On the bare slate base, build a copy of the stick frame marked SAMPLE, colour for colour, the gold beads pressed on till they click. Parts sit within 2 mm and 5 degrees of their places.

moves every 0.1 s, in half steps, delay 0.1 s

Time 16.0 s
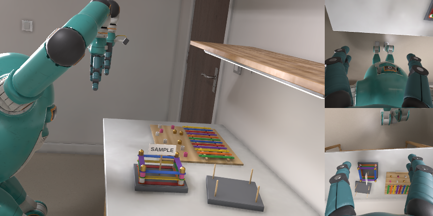C515 R452561538500600500482500598126t500425646i512574647m488574647e444528467 L451562604500600499517499401126t500575645i512426647m488426647e426523672

hold
B503500505
B510501516
B520501532
B530502547
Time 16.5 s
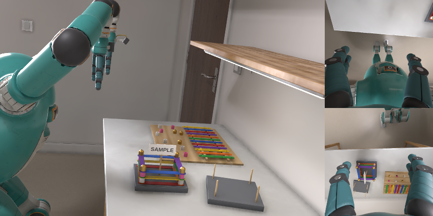C515 R455561541500600500479500598126t500425646i512574647m488574647e448528469 L452561607500600500520500402126t500575645i512426647m488426647e425523674

B537503559
B541504566
B543505569
B543505568
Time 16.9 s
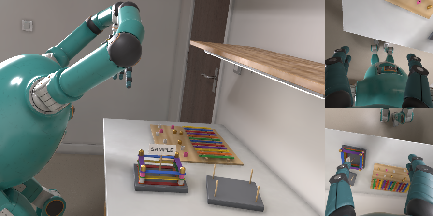C515 R475561563500600500462500592126t500425646i512574647m488574647e478528489 L460562628500600500538500407126t500575645i512426647m488426647e421523687

B539504562
B533503553
B525502541
B515501526
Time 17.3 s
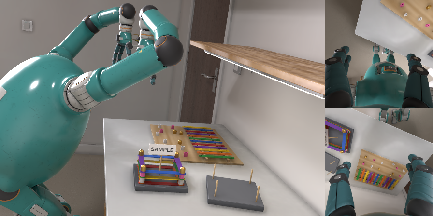C515 R491561589500600500445500584126t500425646i512574647m488574647e508528518 L464562649500600499554499416126t500575645i512426647m488426647e414523701

B506501511
hold
hold
hold
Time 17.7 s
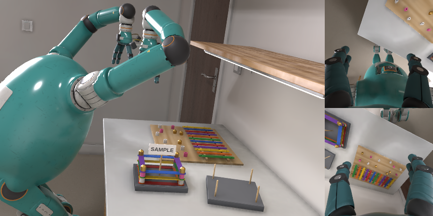C515 R492561593500600500443500582126t500425646i512574647m488574647e515528526 L463562653500600499556499417126t500575645i512426647m488426647e412523704

hold
hold
hold
hold
R508512501500502500500t500508500i500492500m500492500 L493502509
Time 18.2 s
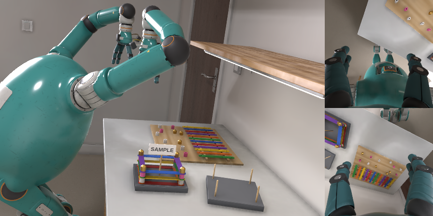C515 R492561593500600500443500582126t500425646i512574647m488574647e514528525 L464562653500600500556499417126t500575645i512426647m488426647e412523704

R518526504500504500500t500512500i500488500m500488500e514522502 L485506520
R527544508500508500500t500511500i500489500m500489500 L476510533
R539560511500510500500t500509499i500490499m500490499 L468514544
R547574512500512500500t500507500i500489500m500489500 L457516553
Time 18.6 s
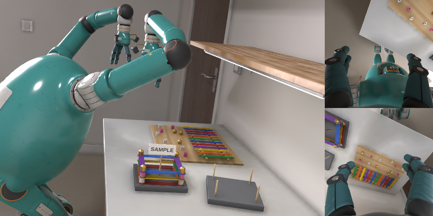C515 R496567594500600500446500584110t500436646i512563647m488563647e517532525 L461563657500600500556499417126t500575645i512426647m488426647e408525707

R553584513500514500500t500506500i500489500m500489500 L450518560e431524534
R555586513500516500500t500506500i500488500m500488500 L446520562
R555586515500516498500t500507500i500489500m500489500 L442520559
R555586515500516498500t500507500i500489500m500489500 L440520559
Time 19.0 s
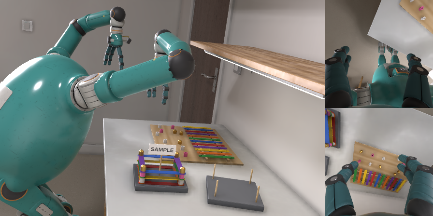C515 R507584597499600500455500589090t500443646i512550647m488550647e520539523 L450567670501600500556499417126t500575645i512426647m488426647e394531715

R558586516502514500500t500508500i500488500m500488500 L438518559
R564578516502514500500t500508500i500488500m500488500e511524505 L435518554
R572568517500516498500t500509500i500488500m500488500 L433520552
R584548521500516498500t500509500i500488500m500488500 L431520550
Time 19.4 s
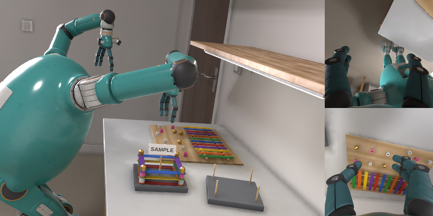C515 R521603600499600500465500594067t500452646i512537647m488537647e523546524 L437571683501600500556499417126t500575645i512426647m488426647e376539719

R596530524500516500500t500509500i500488500m500488500 L429518547
R602522525500514498500t500512500i500487500m500487500 L428518543
R598520525500514498500t500512500i500487500m500487500e513510540 L428518541
R596518524500514498500t500512500i500489500m500489500e512508546 L427518537
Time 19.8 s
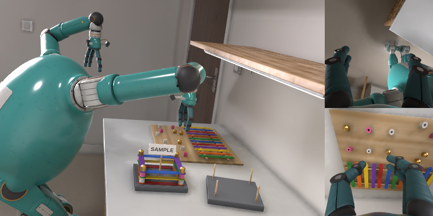C515 R541612605499600500477500597043t500463646i512523647m488523647e527551531 L421575694501600500557500418126t500575645i512426647m488426647e356547717

R590516524500514498500t500513500i500494500m500494500 L427518531
R572514519500512498500t500513500i500496500m500496500 L436514526
R553510515502508498500t500510499 L447510519
R533506508t500507498i500493498m500493498 L460508513
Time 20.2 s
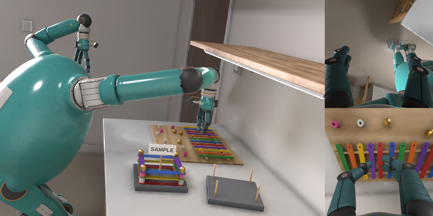C515 R560616609500600499487501599018t500479646i512514647m488514647e530553541 L405579701500600500557500418126t500575645i512426647m488426647e339555710

R515502506500502500500t500504500i500499500m500499500 L473506509e473506478
Rt500505498i500496498m500496498 L487502504
R500500500t500510496i500494497m500494497 L498500502498500500500
Rt500501500i500502500m500502500
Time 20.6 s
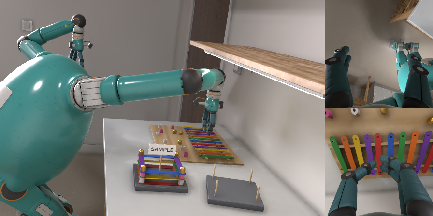C515 R565616611499600500489500599007t500486645i512510646m488510646e530555544 L399580703500600501557501418126t500575645i512426647m488426647e333557706

hold
R500500500t500496503
R502510502
R504522502
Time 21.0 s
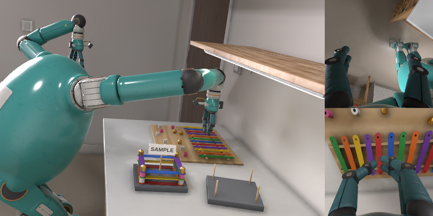C515 R565617611500600500489500599006t500488645i512511646m488511646e530555544 L399580703500600500557500418126t500575645i512426647m488426647e333557706

R506532503
R508534503
R506524501
R502512500
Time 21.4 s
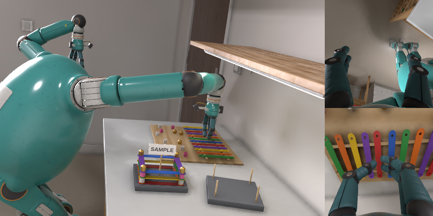C515 R566623611500600500489500599007t500487646i512512646m488512646e531558545 L399580703500600500557500418126t500575645i512426647m488426647e333557706

hold
hold
hold
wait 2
R504514501
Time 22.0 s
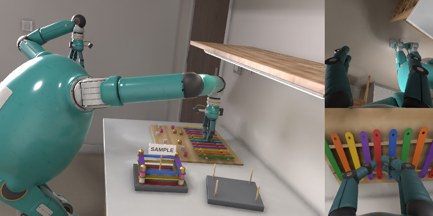C515 R566624611500600500489500599007t500487646i512512646m488512646e531558545 L399580703500600500557500418126t500575645i512426647m488426647e333557706

R508526501500498498500
R504528501
R500520500e500500502
R500512500
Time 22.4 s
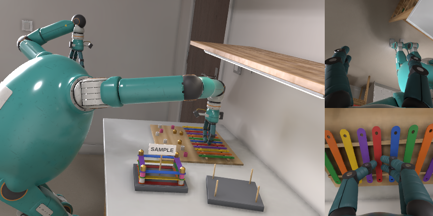C515 R567629611500600500488500599007t500487646i512512646m488512646e532560545 L399580703500600500557500418126t500575645i512426647m488426647e333557706

hold
hold
Rt500504500i500497501m500497501
Rt500505500i500496501m500496501
Rt500505500i500501500m500501500
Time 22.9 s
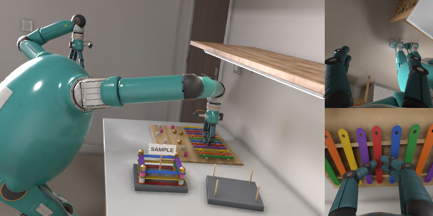C515 R567630611501600500488500599006t500488646i512511647m488511647e532560546 L399580703500600500557500418126t500575645i512426647m488426647e333558706

Rt500506500
Rt500503498i500495498m500495498
Rt500508496i500490497m500490497
R500502502t500512493i500486495m500486495
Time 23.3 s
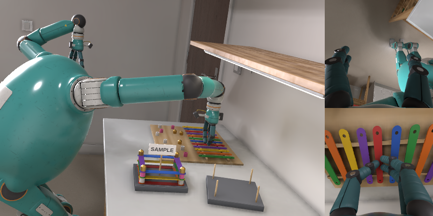C515 R567629611501600500488500599001t500492645i512510646m488510646e531560545 L399580703500600500557500418126t500575645i512426647m488426647e333558706

R500490500t500514493i500487495m500487495
R501474496
R506458485500506500500
R510454467500512500500
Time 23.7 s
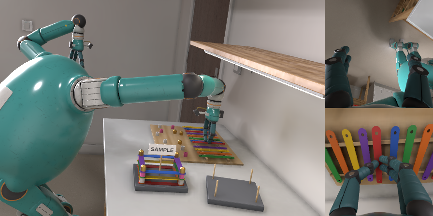C515 R567626611501600500489500599000t500491645i512509647m488509647e531559545 L399580703500600500557500418126t500575645i512426647m488426647e333558706

R515466447500522500500
R518484436500530502500
R519492432500534502500
R519494430500536500500
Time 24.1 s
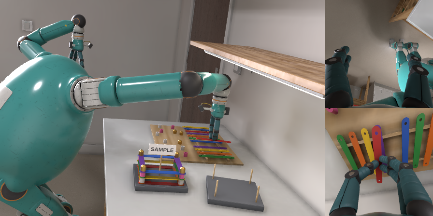C515 R571619599500600500507500600000t500491645i512509647m488509647e530556537 L399580703500600500557500418126t500575645i512426647m488426647e333558706

R519492430500536500500e488492454
R521492428498536500500e487490460
R521494430498534500500e485494460
R519494430500534500500e487500460
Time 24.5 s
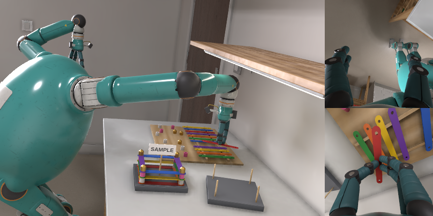C515 R575618583500600500534500594000t500491645i512509647m488509647e527555527 L399580703500600500557500418126t500575645i512426647m488426647e333557706

R519490430500536500500e483496460
R521490430500536500500
R521488430500536500500
R519488430500534500500
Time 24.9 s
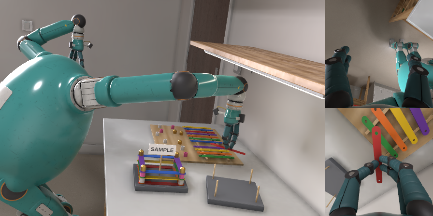C515 R579616568500600500558500581000t500491645i512509647m488509647e523554518 L399580703500600500557500418126t500575645i512426647m488426647e333557706

R519486430498534500500
R521486432498536500500
R521488432500536500500
R521490432500534500500
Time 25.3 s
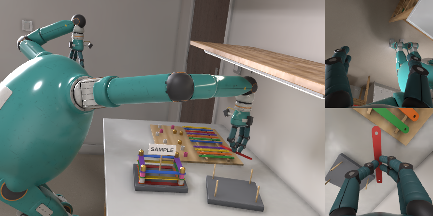C515 R584613552500600500578500562000t500491645i512509647m488509647e520554512 L399580703500600500557500418126t500575645i512426647m488426647e333557706

R521494430500534500500
R519496430498534500500
R519496428498536500500
R521496428500536498500
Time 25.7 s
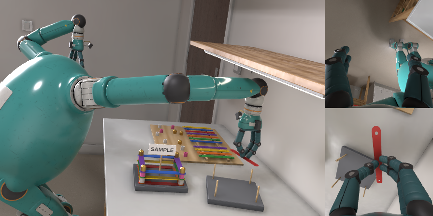C515 R588612536500600500592500539000t500491645i512509647m488509647e518555508 L399580703500600500557500418126t500575645i512426647m488426647e333557706

R521498430500534498500
R521498432500534500500
R521498432498536500500e507502509
R521498430498536500500e510500515
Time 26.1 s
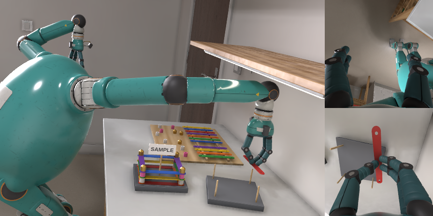C515 R593611521500600500599500513000t500491645i512509647m488509647e518556507 L399580703500600500557500418126t500575645i512426647m488426647e333557706

R518496440500530500500
R515498449500524500500
R510500469498516500500
R506500485
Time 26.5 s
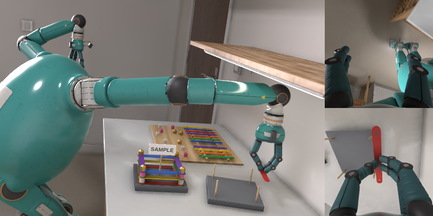C515 R596610508500600500600500492000t500491645i512509647m488509647e521557511 L399580703500600500557500418126t500575645i512426647m488426647e333557706

hold
R500500498
R500500500500502500500
hold
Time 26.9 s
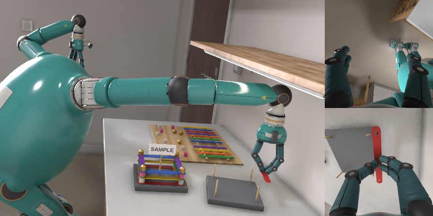C515 R596610507500600500600500490000t500491645i512509647m488509647e522558513 L399580703500600500557500418126t500575645i512426647m488426647e333557706

R500500500
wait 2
R488506500500498500500
R476512501
R474512499
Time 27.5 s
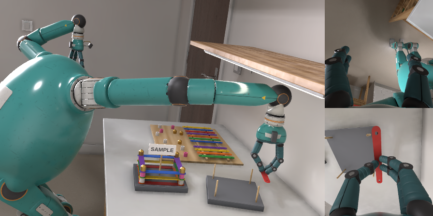C515 R595611507500600500599500490000t500491645i512509647m488509647e520557511 L399580703500600500557500418126t500575645i512426647m488426647e333557706

R478512499500498500500
R488512500
R494512501
R498514500502500500500
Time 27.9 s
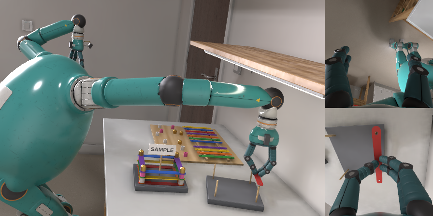C515 R591614507500600499600500491000t500491645i512509647m488509647e516556504 L399580703500600500557500418126t500575645i512426647m488426647e333557706

R500516500
R500524500
R500534500
R500540500
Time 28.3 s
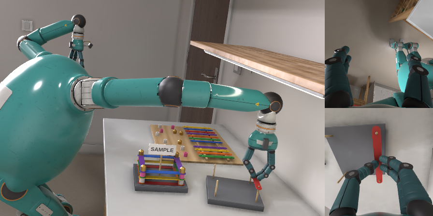C515 R591618507500600500600500491000t500491645i512509647m488509647e515557503 L399580703500600500557500418126t500575645i512426647m488426647e333557706

R500544500
R500538502
R500528500
R500516500
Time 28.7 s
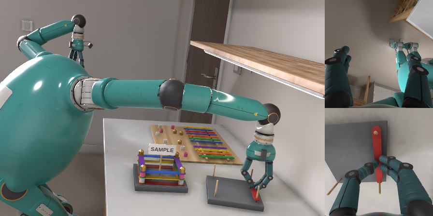C515 R591627507500600500600500491000t500491645i512509647m488509647e516559503 L399580703500600500557500418126t500575645i512426647m488426647e333557706

hold
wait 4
Rt500510495i500491496m500491496
Rt500502498i500498498m500498498
Rt500496500i500503500m500503500
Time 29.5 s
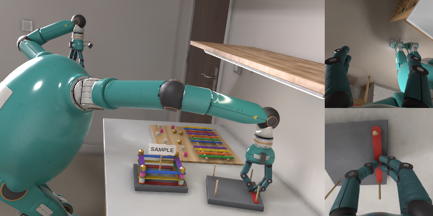C515 R591629507500600500600500491000t500491645i512509647m488509647e516560503 L399580703500600500557500418126t500575645i512426647m488426647e333557706

Rt500495500i500504500m500504500
hold
hold
hold
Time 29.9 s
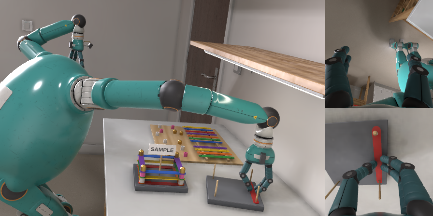C515 R591629507500600500600500491007t500487645i512512646m488512646e516560503 L399580703500600500557500418126t500575645i512426647m488426647e333557706

R500496500t500501500
R500484500t500501500
R500470500
R500450500
